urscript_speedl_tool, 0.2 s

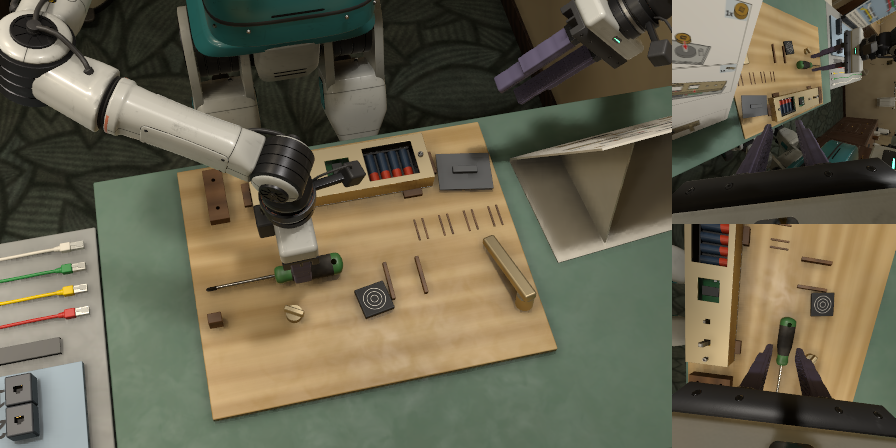R -25 1037 465, 6 100 1, 21 0 -98, 42. L 278 912 680, -69 71 -15, -69 -70 -15, 43. Base. Camera 1904, 2 89 45, 100 -3 0

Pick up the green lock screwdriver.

speedl(in_tool([-0.001, 0.007, 0.067, 0.00, 0.00, 0.00]), a=5) # right
rq_move(171) # right
speedl(in_tool([0.000, 0.000, 0.000, 0.00, 0.00, 0.00]), a=5) # left
rq_move(170) # left
set_base([0.000, 0.000, 0.00])
